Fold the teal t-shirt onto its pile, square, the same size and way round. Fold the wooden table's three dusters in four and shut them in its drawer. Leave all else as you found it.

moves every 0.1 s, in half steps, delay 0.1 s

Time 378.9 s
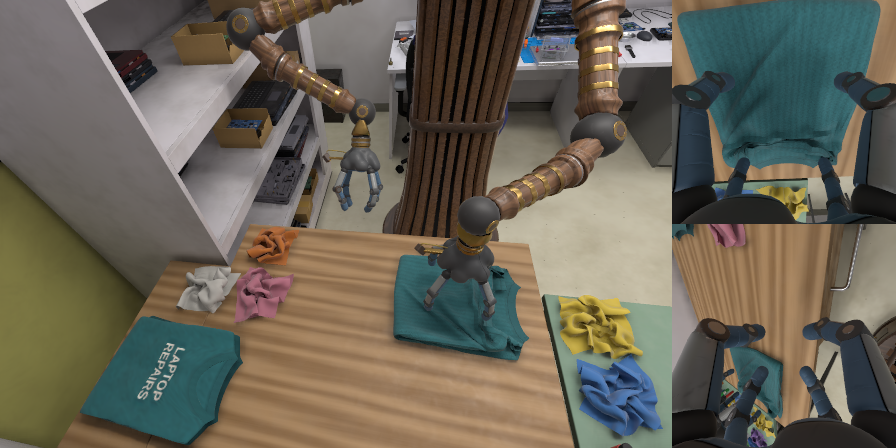C548 R497691444488582444581541542080t500450679i549500679m500550679r450500679e426579522 L560704371500600500449500586180t500600678i599500679m500400679r400500679e647633430

hold
hold
hold
L502510502
L502520502
L502524502
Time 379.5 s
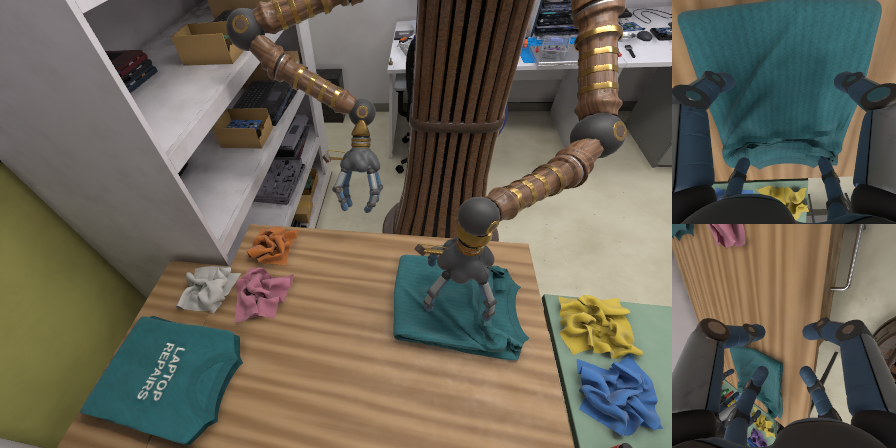C548 R497691444488582444581541542080t500450679i549500679m500550679r450500679e426579522 L560705371500600500449500586180t500600678i599500679m500400679r400500679e647633430

L502526500
L504528503
L504528503
L502524502
L502520502
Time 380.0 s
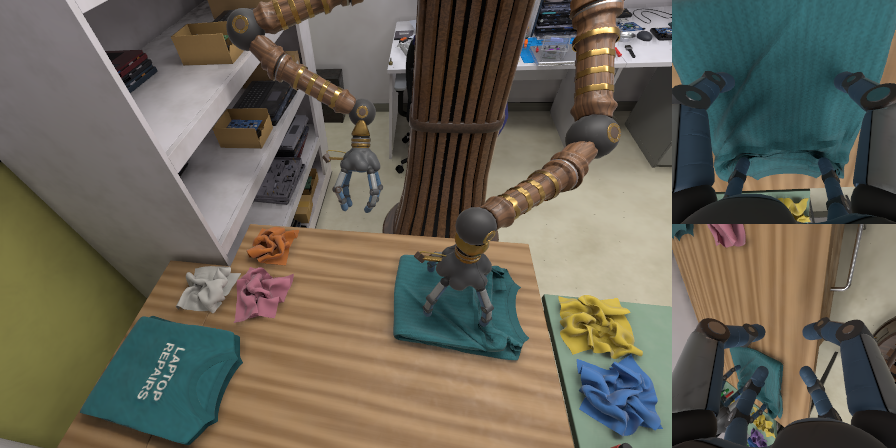C548 R497691444488582444581541542080t500450679i549500679m500550679r450500679e426579522 L560712371500600500449500586180t500600678i599500679m500400679r400500679e645635432

L502510500
L502502500
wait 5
L502498500
hold
hold
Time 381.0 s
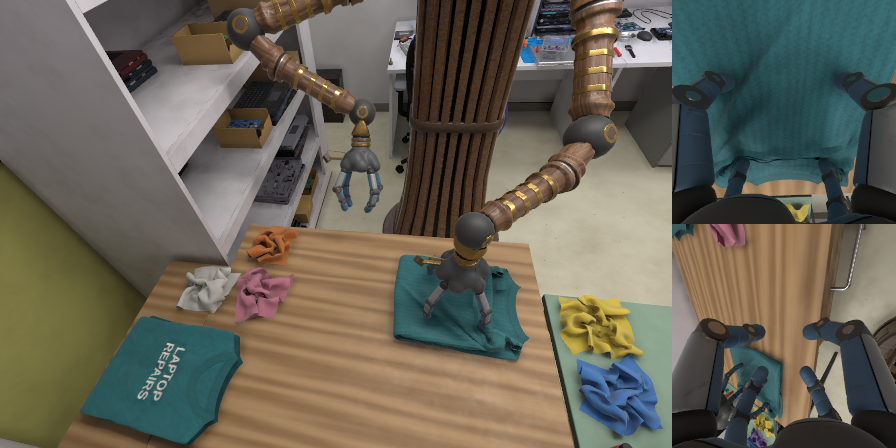C548 R497691444488582444581541542080t500450679i549500679m500550679r450500679e426579522 L560715371500600500449500586180t500600678i599500679m500400679r400500679e645635432

hold
L504500503
L504504503
L502508500
L502508500
L502506502
L502506502
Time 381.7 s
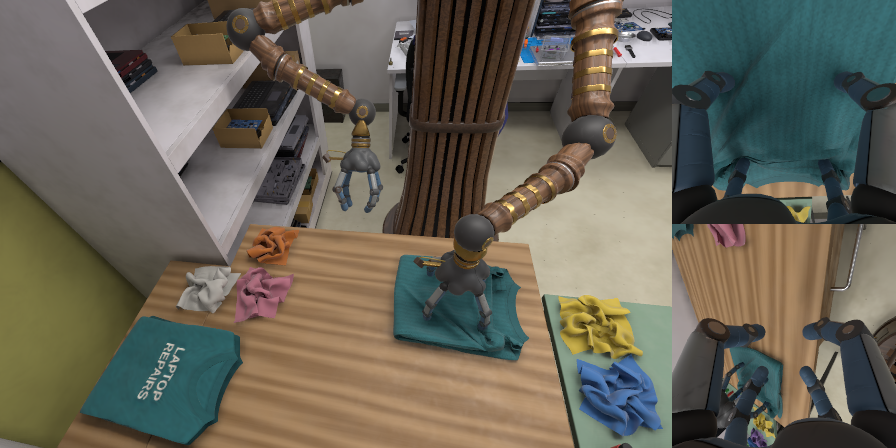C548 R497691444488582444581541542080t500450679i549500679m500550679r450500679e426579522 L560717371500600500449500586180t500600678i599500679m500400679r400500679e644635432

L502506502
L502506502
L502508502
L502508502
L502506502
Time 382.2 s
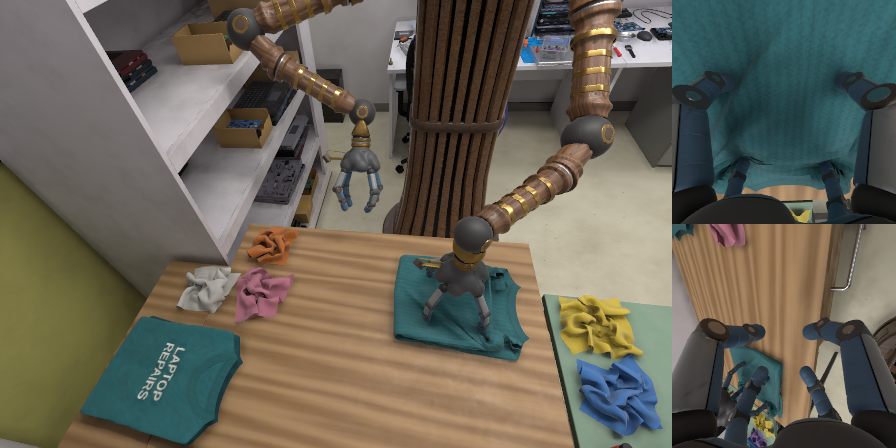C548 R497691444488582444581541542080t500450679i549500679m500550679r450500679e426579522 L560719371500600500449500586180t500600678i599500679m500400679r400500679e643636433

Lt500499501r501500500
L504504501m500500499
Lr502500500
L502504502
Lr502500500
Li501500500
L504506503
Lt500499500m500501501
Lr502500501
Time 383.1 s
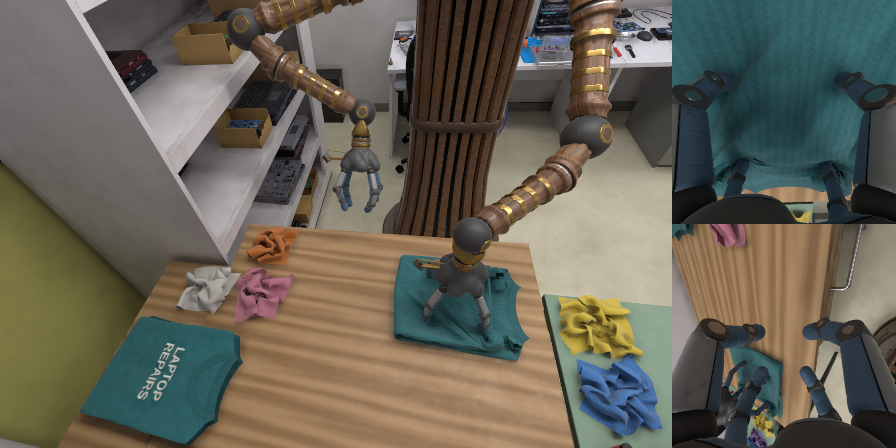C548 R497691444488582444581541542080t500450679i549500679m500550679r450500679e426579522 L560720371501600500449500586180t500600679i600500679m500400678r400500678e643636433

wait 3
L502506502500504502500
L501506504500510502500m500501501
L501506508502514502500i500501500
L503506509502518502500t500499500r502498501
L503506509500520502500
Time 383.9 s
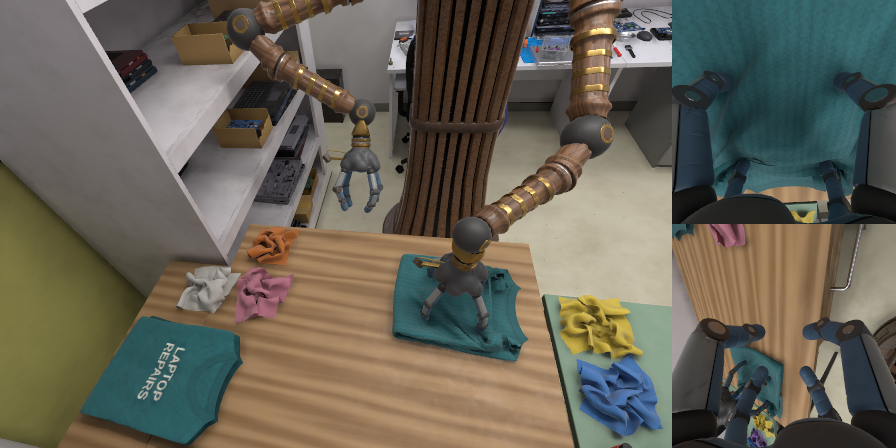C548 R497691444488582444581541542080t500450679i549500679m500550679r450500679e426579522 L560720371500600500454500589181t500599679i600499679m499399679r400502679e643636433

L500506510500520502500i499501500m502503501
L500506510502522502500r502497501
L500506510502522502500t500501500i499502500
L502506511502522502500m502504501
L502506511502524502500m503504501r503497501
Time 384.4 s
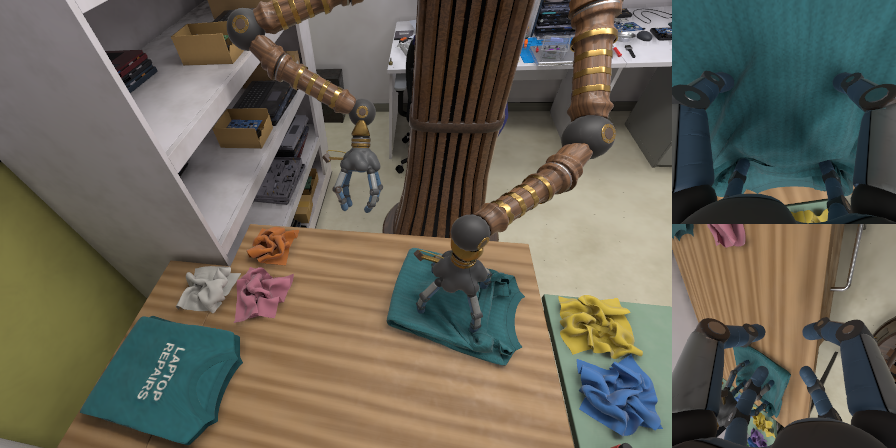C548 R497691444488582444581541542080t500450679i549500679m500550679r450500679e426579522 L560720373501600500470501595180t500599679i600499679m499399679r400501679e644636433

L500506510502522502500
L500506510502522502500
L502506511502522502500
L502506511502520502500t500501500m502504501
L501506508502518502500
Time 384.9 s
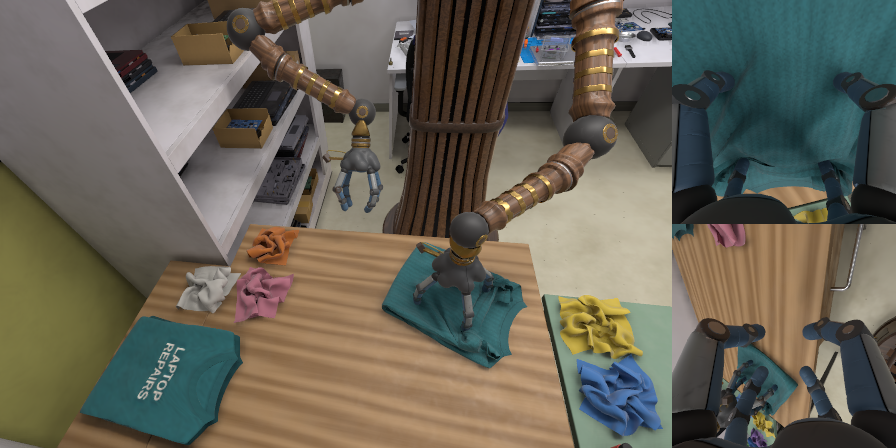C548 R497691444488582444581541542080t500450679i549500679m500550679r450500679e426579522 L559720375500600500488501599180t500599679i600500679m500399679r400500679e646636433

L501508508502516502500
hold
Lm502504500
Lr502499500
hold
hold
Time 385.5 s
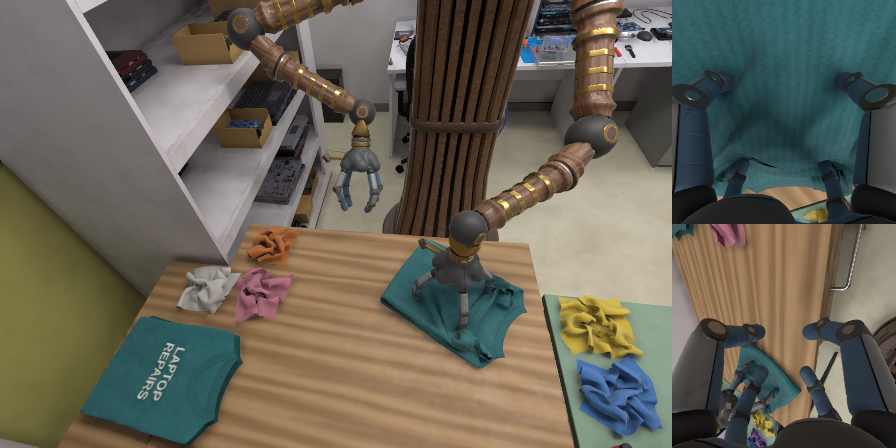C548 R497691444488582444581541542080t500450679i549500679m500550679r450500679e426579522 L559720376500600499497501600179t500600679i600500679m500401678r400500679e646636433

L501506504m502503501
hold
Li500500501
Lm501503502
hold
L501506504502506502500
L501506508502510502500t500500499
L498506510502514502500
L498508512502518502500i500501500r503498501
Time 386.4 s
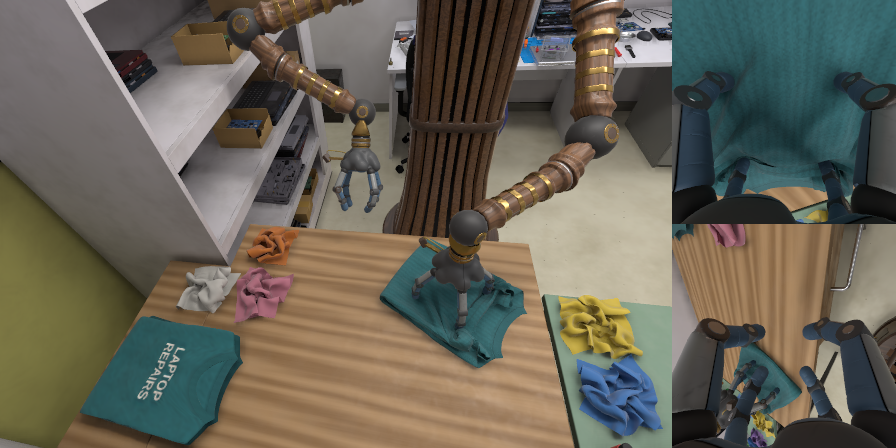C548 R497691444488582444581541542080t500450679i549500679m500550679r450500679e426579522 L559720376500600499501501600179t500600678i600500679m500400679r400500678e646636433

L498506514502520502500
L498506514502522500500i500501499
L498506514502522500500t500501500
L497506516504522503500t500501501i500502499m502503500
L497508516504524503500
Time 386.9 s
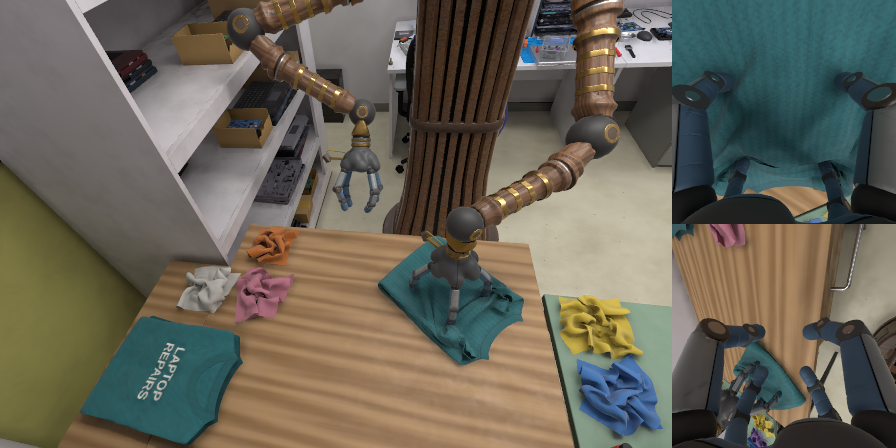C548 R497691444488582444581541542080t500450679i549500679m500550679r450500679e426579522 L558720379500600499518501598180t500600678i600500679m500401679r400499679e647636433

L499506516502526502500
L499506516502526502500
L499506516502526502500
L501506516502526500500i500500501m501502501
L502506514504526501500r503499502
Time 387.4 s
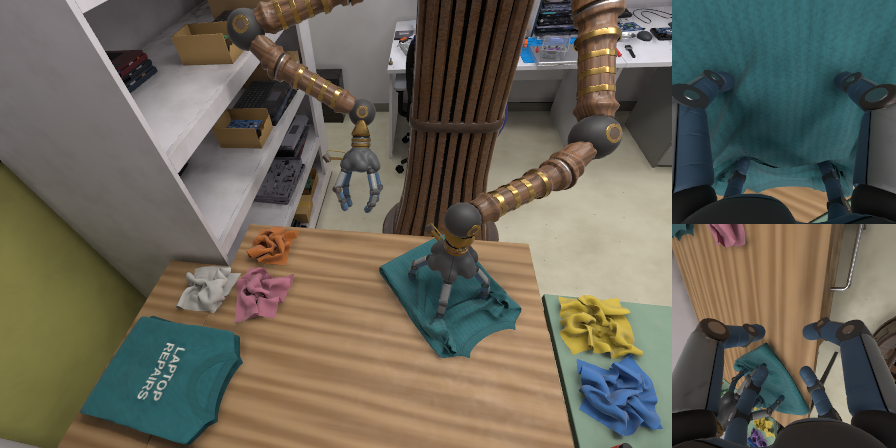C548 R497691444488582444581541542080t500450679i549500679m500550679r450500679e426579522 L557720382500600499539501592179t500600679i600501678m500401679r400500679e648636433

L502506514504526503500i500500501
L503506517502526502500r503499501
L503506519502526502500m502502501
L503508517504528503500
L503506517504528501500t500499500i500501500
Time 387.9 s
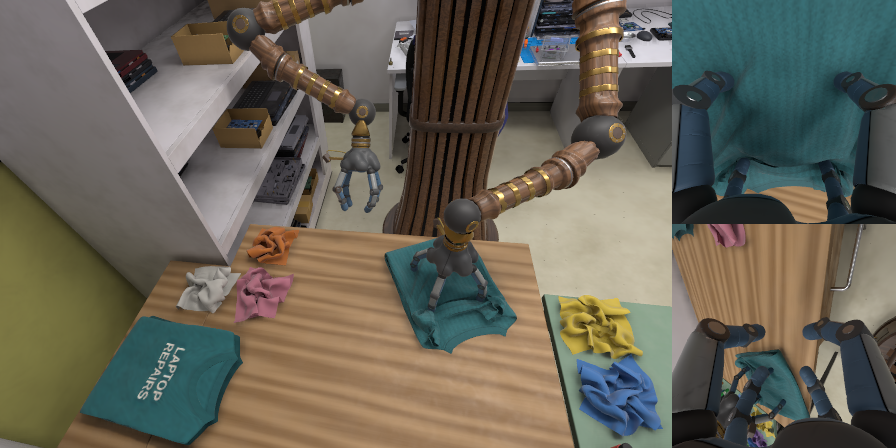C548 R497691444488582444581541542080t500450679i549500679m500550679r450500679e426579522 L557720386499600499558501581180t500600679i600500679m500400679r400500679e650637433

L503506517502526500500m502502500r504498501
L503508517502524502500
L505506517504524503500t500501500
L505506517504524501500
L503508517502522500500
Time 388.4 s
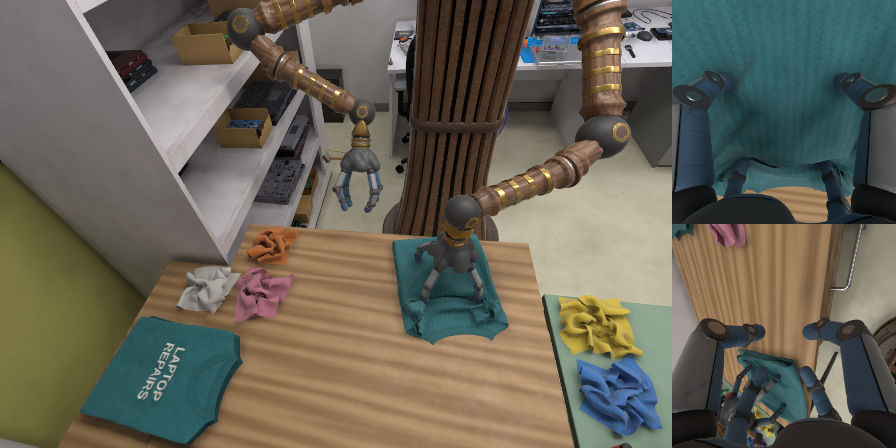C548 R497691444488582444581541542080t500450679i549500679m500550679r450500679e426579522 L558720389499600500575501567179t500599679i600500679m500401679r400500679e653636433

L504506515502522500500
L504506515504520501500
L504508515504518503500
L504508513502518502500i500501499r504498500
L504506513502516500500t500501499
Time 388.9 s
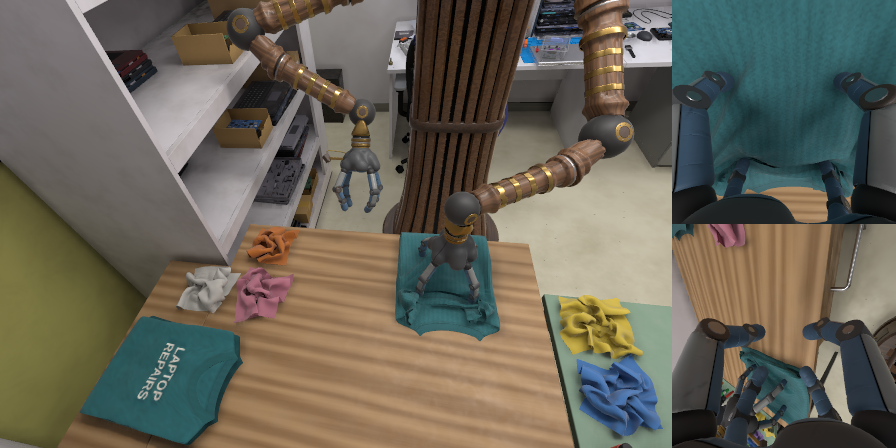C548 R497691444488582444581541542080t500450679i549500679m500550679r450500679e426579522 L559720392499600499585501553179t500600679i600500679m500401679r400500679e655636433

hold
Li500501500m501501501
Lr502499501
hold
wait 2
L504506511t500500501i500501501
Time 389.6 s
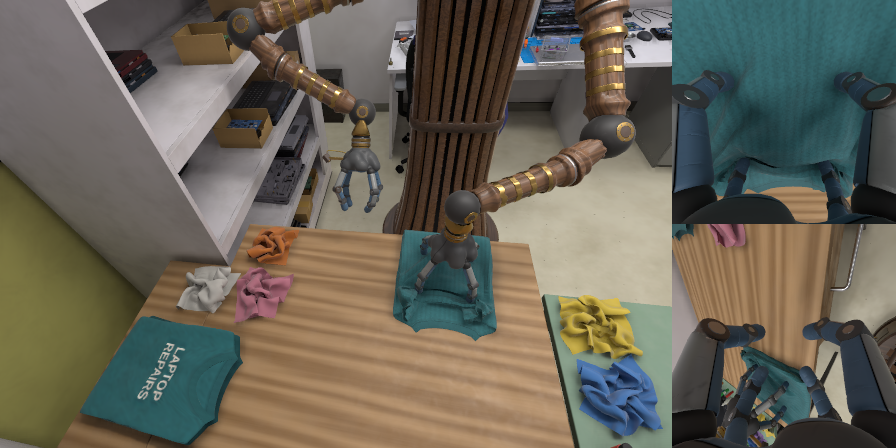C548 R497691444488582444581541542080t500450679i549500679m500550679r450500679e426579522 L559720393499600499587501549180t500600678i600500678m500400679r401499679e655636433

L505506519r502500501
L506506527r502500501
L507508532t500501500m501502500r502501501
L509508534
L510506536r503502501
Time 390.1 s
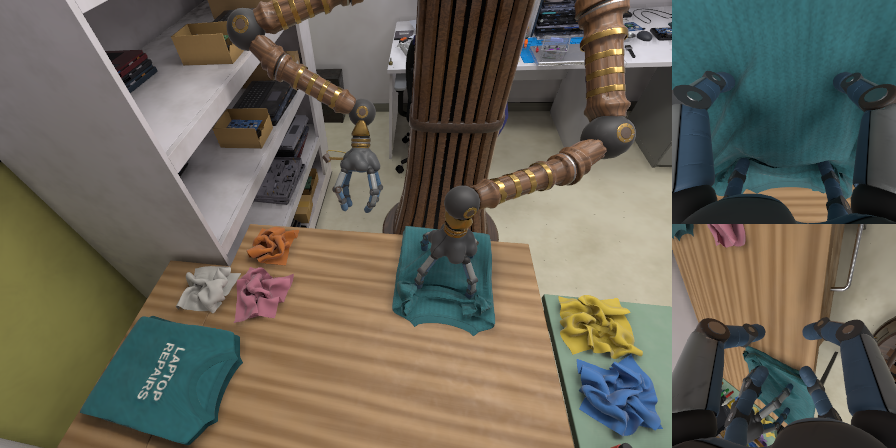C548 R497691444488582444581541542080t500450679i549500679m500550679r450500679e426579522 L560720397499600499587501549180t500599679i599500679m500400679r399498679e657638435

L508506536
L509508532
L507508530r503502501
L508506528i501501499
L505506519t500501500r504502501
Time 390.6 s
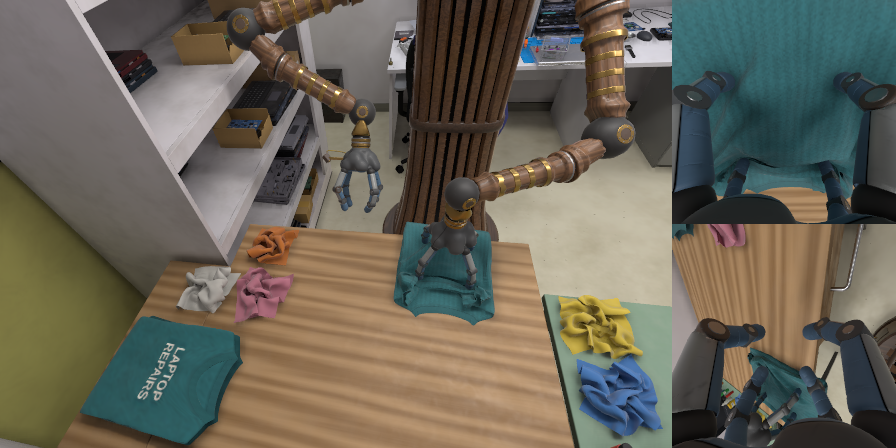C548 R497691444488582444581541542080t500450679i549500679m500550679r450500679e426579522 L561720405499600499587501549180t500600679i599500679m500400679r400499679e661641438

L504508511
hold
Li501500500m501503501
Lt500501499
Lr503502501
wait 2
L503506509t500501500
L502506511r504503501
L504508515
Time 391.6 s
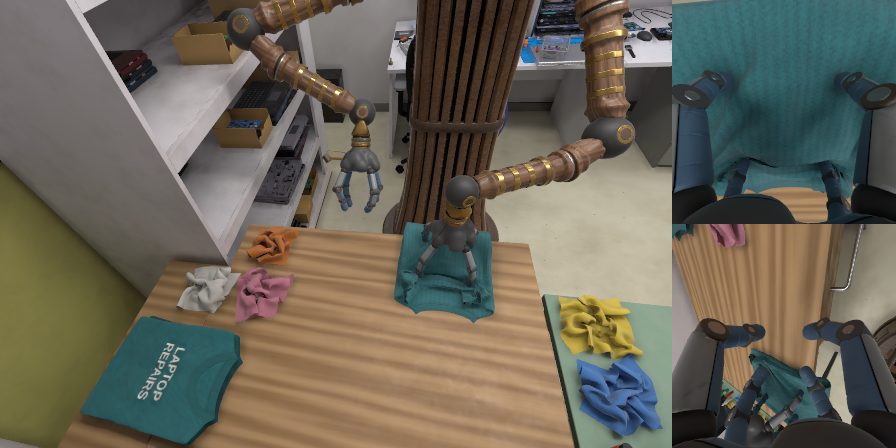C548 R497691444488582444581541542080t500450679i549500679m500550679r450500679e426579522 L562720406499600499587501549180t500600678i600500679m500400679r400500679e662642439

L505508517
L505506517
L506506515t500501501
L504508513r504501501
Li501500501
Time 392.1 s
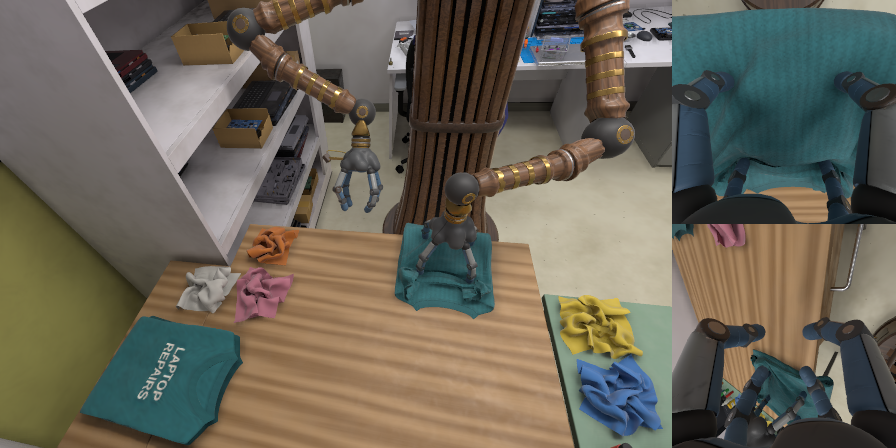C548 R497691444488582444581541542080t500450679i549500679m500550679r450500679e426579522 L562720409499600499587501549180t500600679i600500679m500400679r400501679e663643441

hold
L503506507t500500499m502503501
hold
Lr504500501
L501494506
L501476504t500500501i501500500
L504458503i501500499
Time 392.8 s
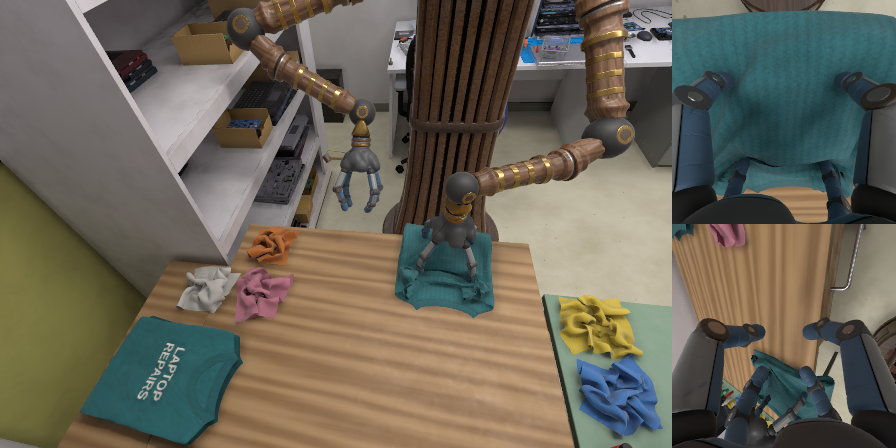C548 R497691444488582444581541542080t500450679i549500679m500550679r450500679e426579522 L562719409499600500587501549179t500600678i600500680m500401679r401500679e663643441

L504446501i500500499m500499500r500500499
L506442501i499500499m499498499r497500499
L512442500e507482481
L519444497r497499500e513480480
L527446494m499499500
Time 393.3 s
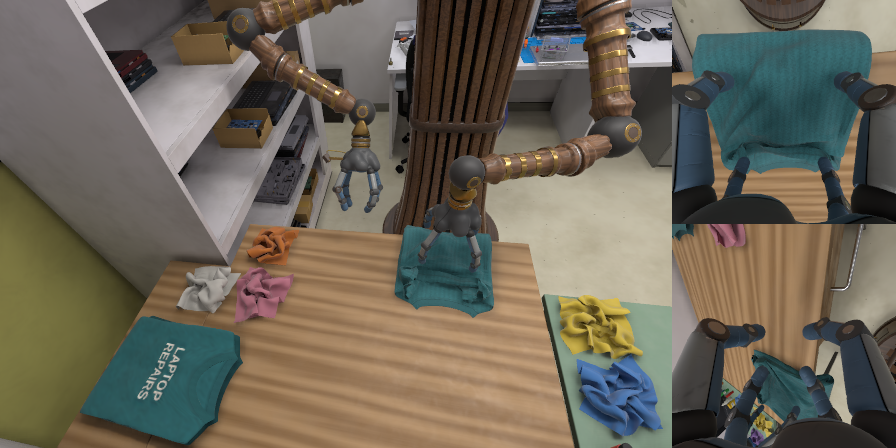C548 R497691444488582444581541542080t500450679i549500679m500550679r450500679e426579522 L564705409499600500587501549179t500600679i600500679m501401679r402501679e665640438

L529452495
L527458496
L519472497
L508490499
hold
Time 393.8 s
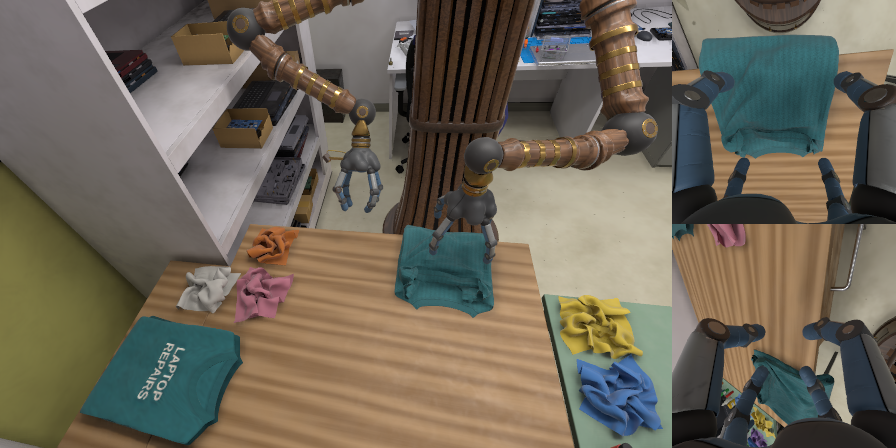C548 R497691444488582444581541542080t500450679i549500679m500550679r450500679e426579522 L570693408499600500587501549180t500600679i600500679m500400679r400500679e670638436

hold
hold
hold
B499500500
B492500500
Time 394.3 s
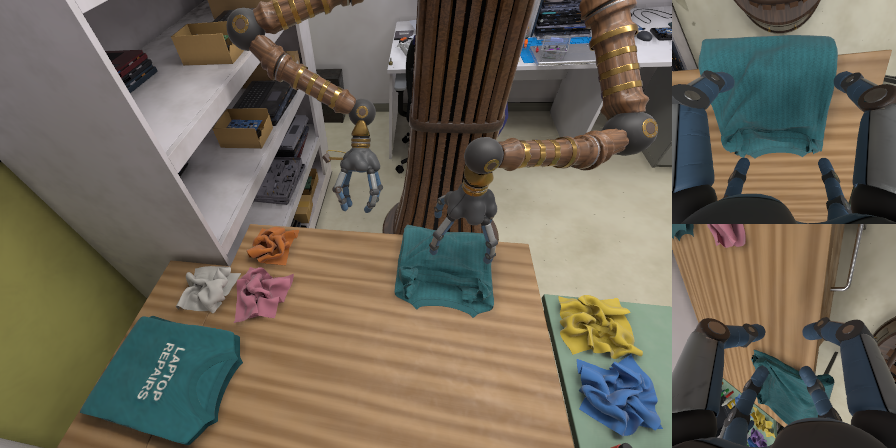C548 R497691444488582444581541542080t500450679i549500679m500550679r450500679e426579522 L570693408499600501587501549180t500600679i600500679m500400679r400500679e670638436

B482501500
B470502499
B460503499
B451503499
B444503499
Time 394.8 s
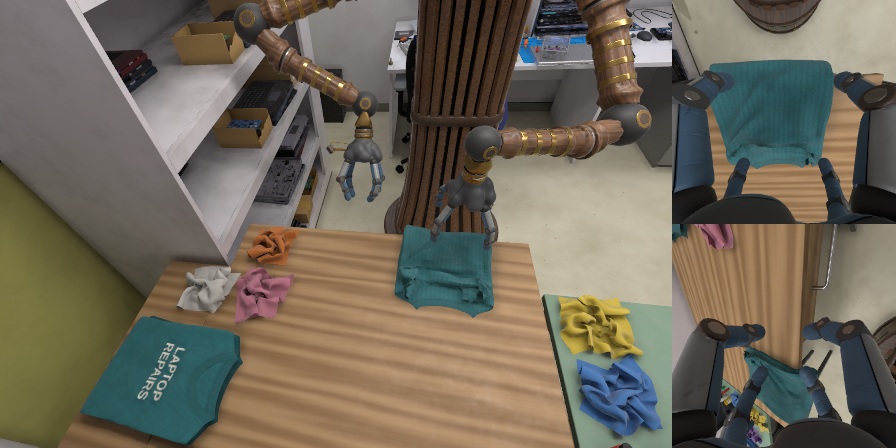C548 R500691459488582444581541542080t500450679i549500679m500550679r450500679e429579535 L574693422499600501587500548180t500600679i600500679m500400679r400500679e673638447

B439504499
B437504499
B436504499
B437504499
B440504499
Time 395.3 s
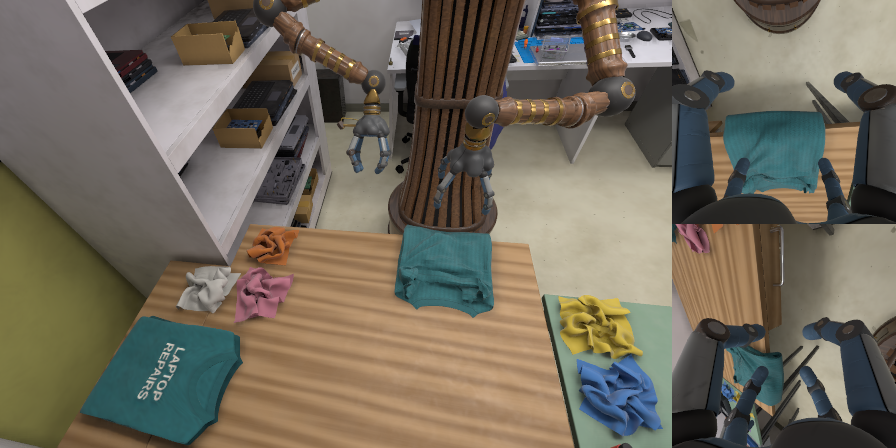C548 R509691493488582444581541542080t500450679i549500679m500550679r450500679e438579567 L582693456499600501588501548180t500600679i600500679m500400679r400500679e682638480

B445503499
B452502499
B460502499
B470502500
B481502500
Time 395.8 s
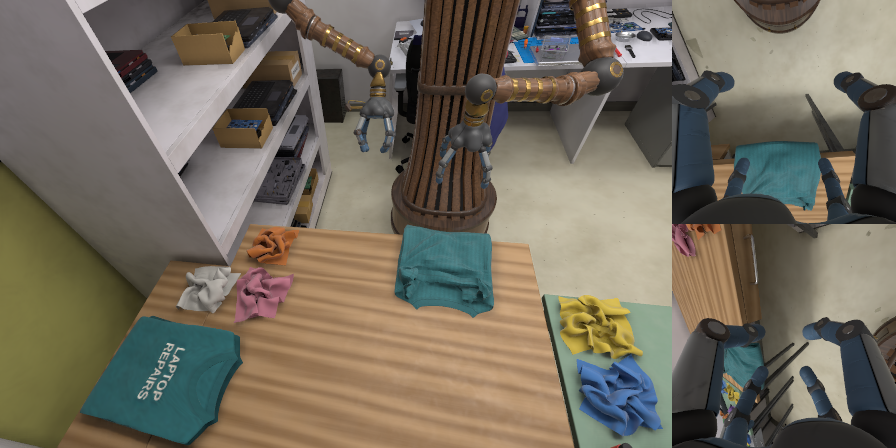C548 R516691520488582444581541541080t500450679i549500679m500550679r450500679e445579596 L589693482499600500588501548180t500600679i600500679m500400679r400500679e688637507

B492501500
hold
hold
hold
hold
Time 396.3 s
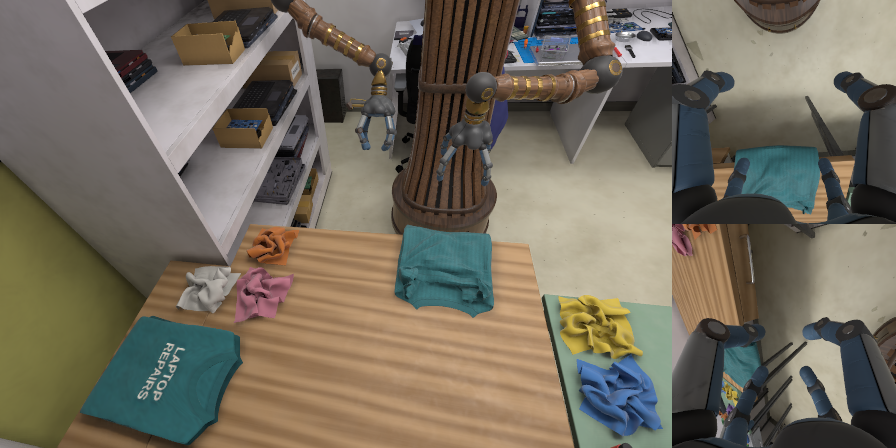C548 R517692521488582444581541542080t500450679i549500679m500550679r450500679e447579600 L590694484499600501588500548180t500600679i600500679m500400679r400500679e690637512

hold
hold
hold
hold
hold
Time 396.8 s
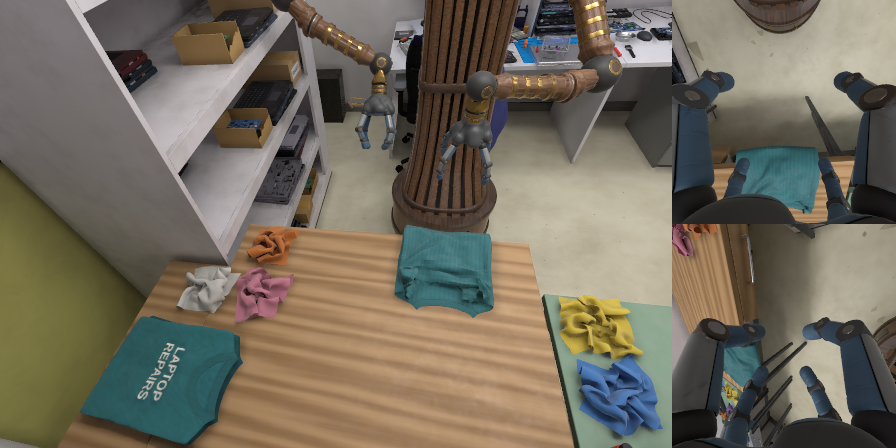C548 R517691522488582444581541541080t500450679i549500679m500550679r450500679e447579601 L590693485499600501588501548180t500600679i600500679m500400679r400500679e690638512

R508498489496500501500t500498500i502500500m500502500r498500500 L511498492491500503500t500497499i497500500m500502500r502500500
R514498476489500502500t500492500i508500500m500508500r492500500 L523498483483500503500t500492499i491500500m500508500r507500500
R517500468488500502500t500490500i510500500m500510500r490500500 L528498480481498505500t500488500i487500501m500512500r512500500
R518502466487500504500 L528500478479498505500i487500500m500512500r511500500
R518502462485500504500 L528502474477500504500t500494500i488500500m500512500r512500500
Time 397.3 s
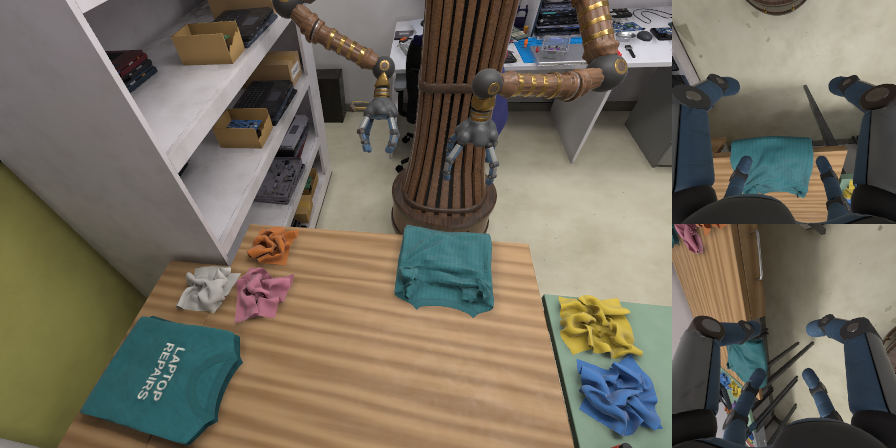C548 R519691516486578438581545539096t500442679i557500679m500557679r443500679e448584600 L594693481496599489587509548161t500590679i589500679m500410679r409500679e696638514

R519504460483500503500 L529502472477500506500t500496500i488500500m500512500r512500500
R519506460483500503500 L530502475475498506500t500495500i488500500m500512500r512500500
R520506461483500503500 L530504475473498506500t500493500i488500500m500512500r512500500
R523506459481500503500 L528504474470498507500t500491500i488500500m500512500r512500500
R523508459481500503500 L528504476470498507500t500491500i488500500m500512500r512500500e543500523
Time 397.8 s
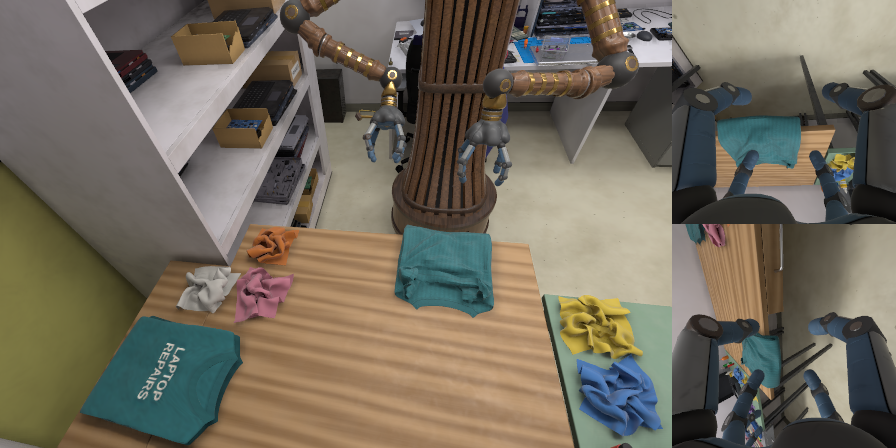C548 R524693504484567428579552531100t500440679i560500679m500560679r440500679e452596597 L601694472491593465586525545133t500581679i571500679m500428679r427500679e707640520

R524510461481500505500 L524506478470498507500t500491500i495500500m500511500r512500500
R524510461481500505500 L520506479470498507500t500491500i495500500m500505500r505500500
R524512463481500503500 L515508482468500507500t500489500i497500500m500504500r504500500
R524512465479500503500 L510510485468500507500t500498500i499500500m500501500
R525514468479500505500 L506512489468498507500t500495499i490500498m500511498r511500498
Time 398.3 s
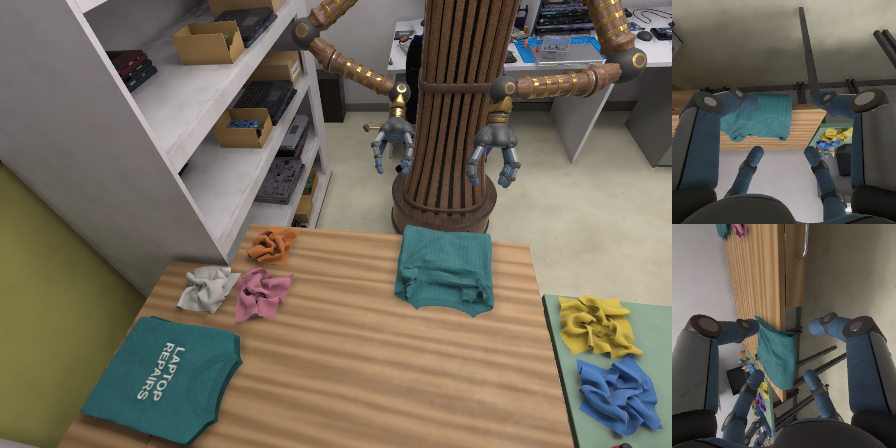C548 R530696492482553417577560521100t500440679i560500679m500560679r440500679e459611593 L606696464485578440583543535107t500565679i561500679m500439679r438500679e718641528

R525518468479498505500 L504514490468498507500t500497500i498500500m500501500r501500500
R523524467479498505500 L502520490468498507500t500495500
R523528469481500505500 L502526490468498509500t500497500i498500500m500501500r501500500
R525530472481500503500 L501532492468498509500t500498500i502500500m500498500r498500500
R523534473481500503500 L501536492468498507500
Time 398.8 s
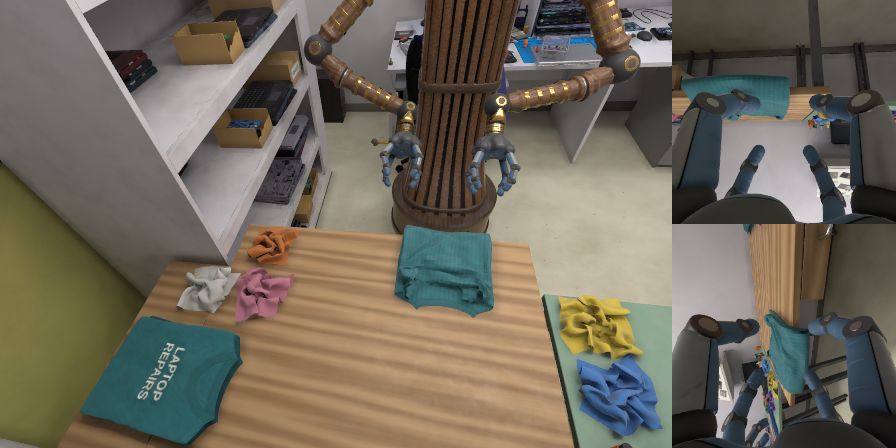C548 R536702482480535409574566510100t500440679i560500679m500560679r440500679e469625590 L606701460481556419578558522098t500561679i557500678m500443679r442500679e721646537

R522538475481500503500 L499538494468498507500t500499500
R522538475481500503500 L499540494470500507500r499500500
R522540477483500503500 L501544494471500505500
R522540479483500503500 L501546494473498506500
R521540483483500503500 L501544496475498506500
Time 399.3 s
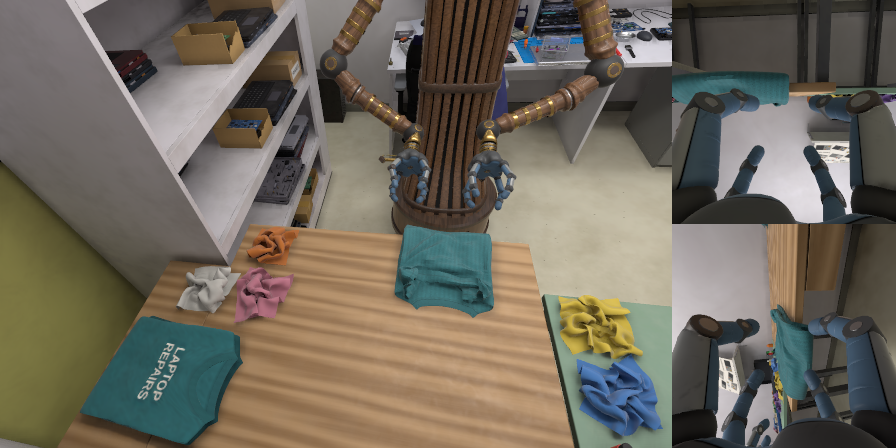C548 R542712475479518404572569498100t500440679i560500679m500560679r440500679e482638587 L606712457479529407574567505100t500560679i559500678m500441679r440500679e716652545

R519540485485500504500 L500542498475500506500
R517538484487500504500 L500542498475500506500
R516538486488500502500 L500540498479498505500
R516536490489500502500 L500538500481498505500
R513530492489500502500 L502532500483498503500
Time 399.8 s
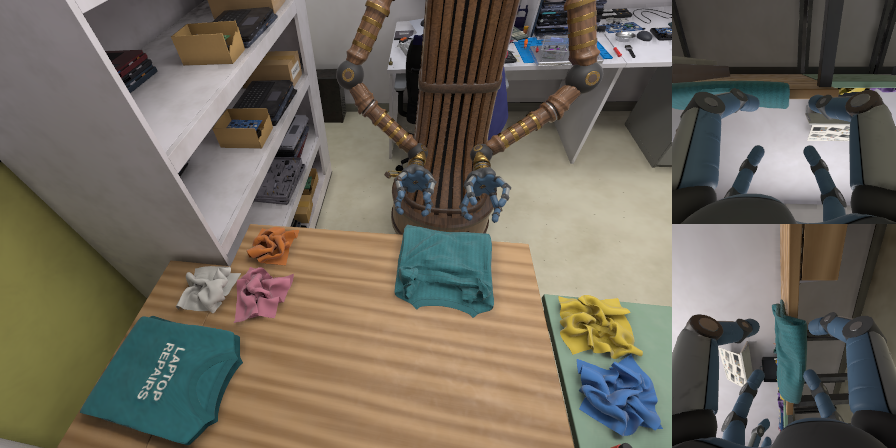C548 R547723470479504402570571488100t500440679i560500679m500560679r440500679e497649583 L605723456479506402570571490100t500560679i559500678m500441679r440500679e704659549

R509516497 L502518502490500500500
hold
R500498502
L500498502
hold
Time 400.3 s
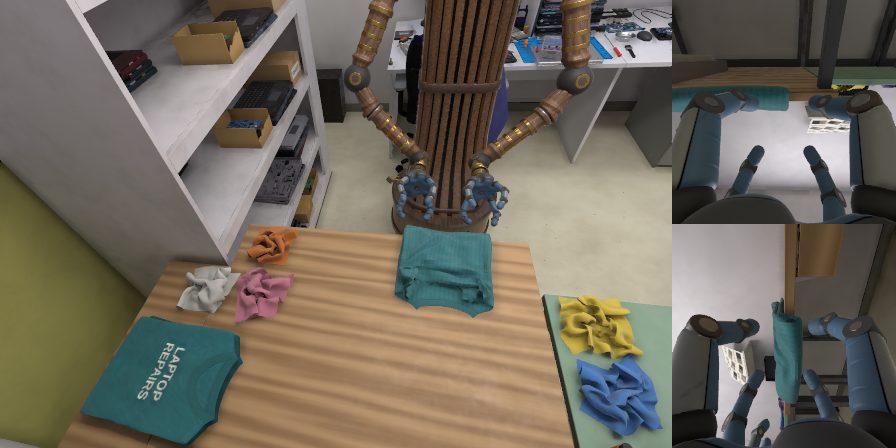C548 R548726469479500402569571485100t500440679i560500679m500560679r440500679e504652581 L605726456479500402569570485100t500560679i559500678m500441679r440500679e697661550

hold
hold
R502498500 L500498502
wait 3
R500504502 L502504500
R500516502e502518500 L502516500e498518498
R502532500e500536500 L500532502e498536498
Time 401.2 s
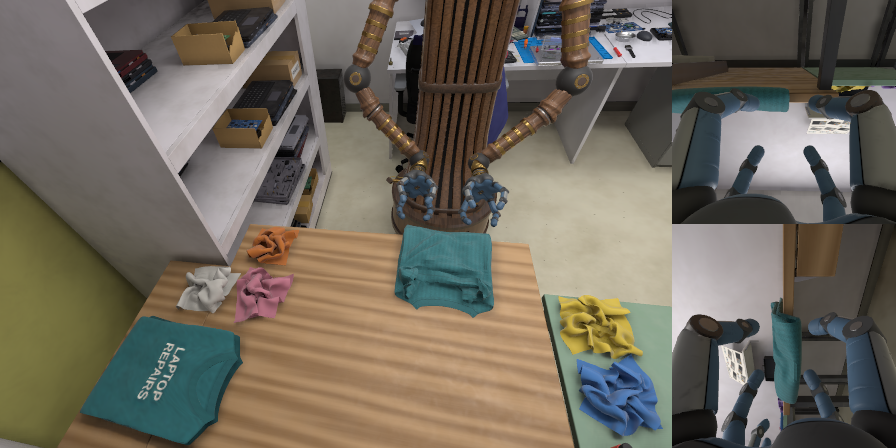C548 R548727469479500402569571485100t500440679i560500679m500560679r440500679e504652581 L605727456479500402569570485100t500560679i559500678m500441679r440500679e697661550

R500544500e502546500 L500544502e496544499
R500546502e506544499 L500546500e492544501
R500544502e506542499 L502544502e494542501
R502534502e500538498 L502536502e500538498
R502518502e492530499 L500520502e507532497
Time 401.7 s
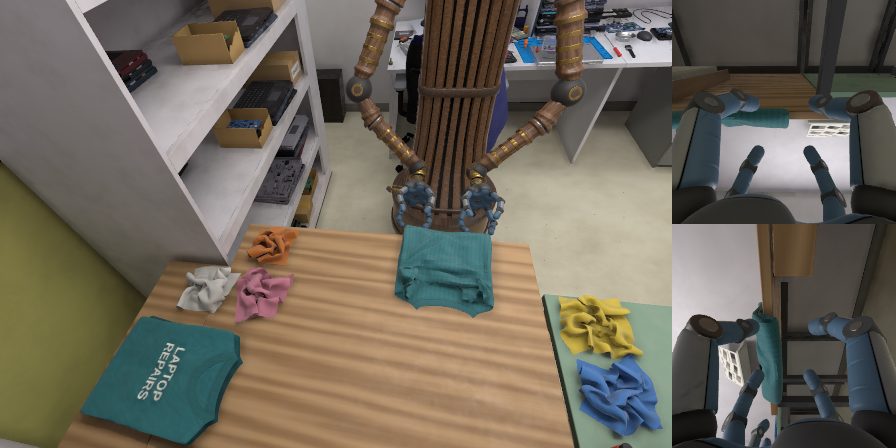C548 R548740469479500402569571485100t500440679i560500679m500560679r440500679e505663581 L605740456479500402570570485100t500560679i559500678m500441679r440500679e696672550

hold
hold
hold
hold
hold
R501492492491500503500 L495492493491500503500
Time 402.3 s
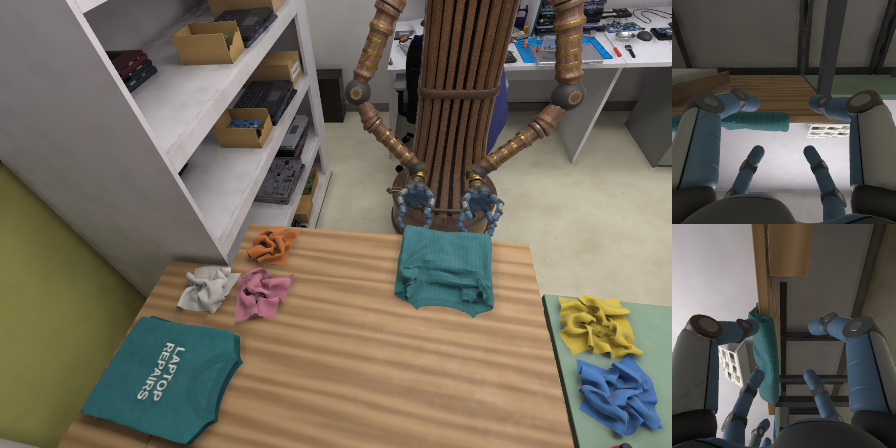C548 R548741469479500402569571485100t500440679i560500679m500560679r440500679e504667581 L605741456479500402570570485100t500560679i559500678m500441679r440500679e697676550

R503484482483500503500 L490484486483500505500
R506482477479498505500 L484480483479500505500
R504478474475500506500 L483476481477500504500
R506476475473500506500 L481474481475500506500
R506476477475500504500 L482476483475500506500e429502491
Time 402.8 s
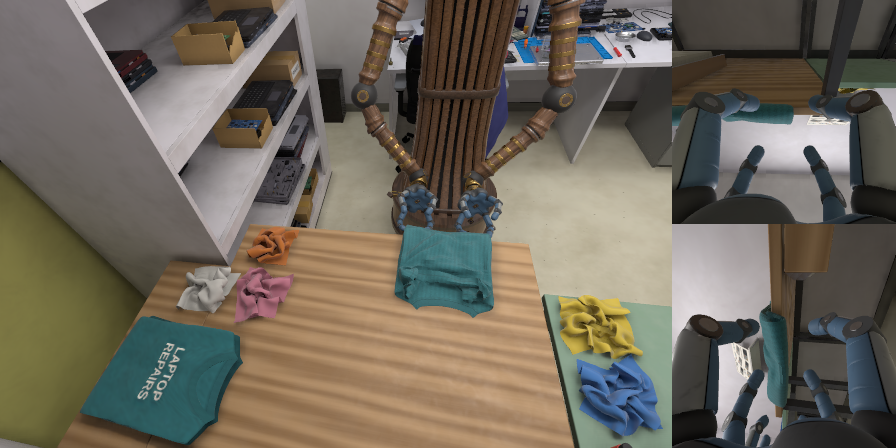C548 R548737464480484403567570474100t500440679i560500679m500560679r440500679e512669577 L602737452480484403567570475100t500560679i559500678m500441679r440500679e687677548

R503478478479500505500 L484478485477500504500e430500493
R501482480481500503500 L486482484481500503500e435498490
R500488478488500502500 L489488480489500502500e450494486
R496496475 L494496477
R494498475 L494498473
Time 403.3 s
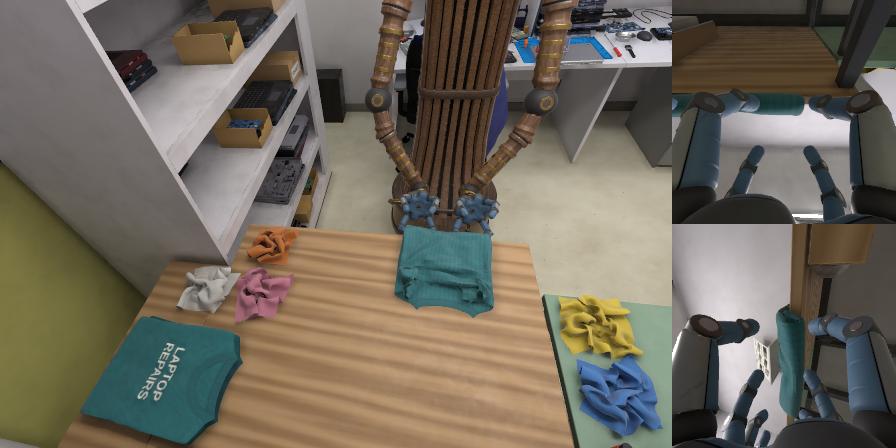C548 R549731457481465408564566462100t500440679i560500679m500560679r440500679e524671570 L597731447480466408564567462100t500560679i559500678m500441679r440500679e670676545

R494498475 L492498472
R492498472 L492498472
R492498472 L492498474
R492498472 L492496472
R492498472 L494498473
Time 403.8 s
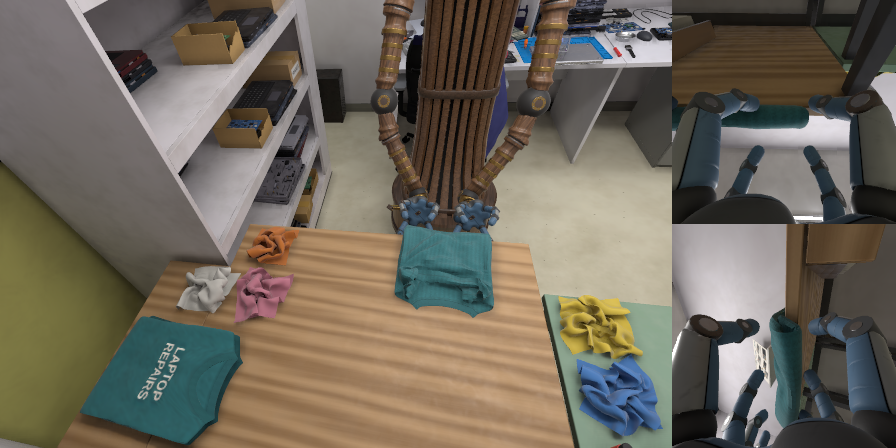C548 R547731449481465408564566461100t500440679i560500679m500560679r440500679e530670565 L595731439480465408564567461100t500560679i559500678m500441679r440500679e662674541

R494498475 L494500473
R494496477 L494498475
R496496485 L496496487
L500496498
hold
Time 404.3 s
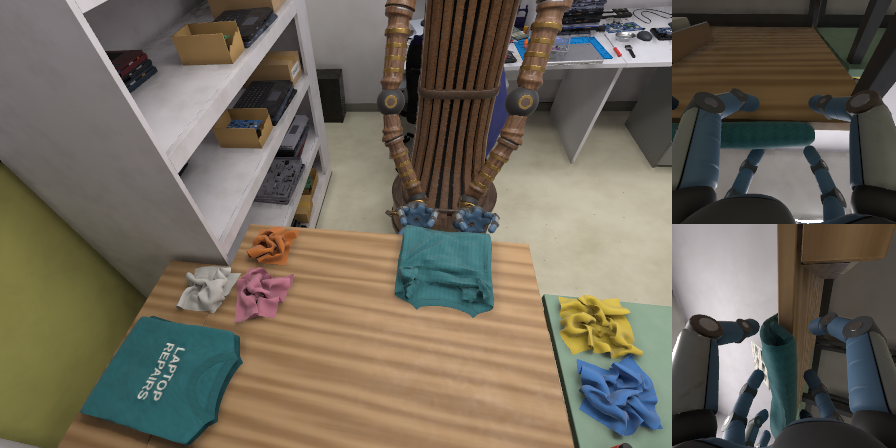C548 R545731442481465408564566461100t500440679i560500679m500560679r440500679e535669560 L593731432480466408564567461100t500560679i559500678m500441679r440500679e650670538

hold
hold
R500498502
hold
L503494505
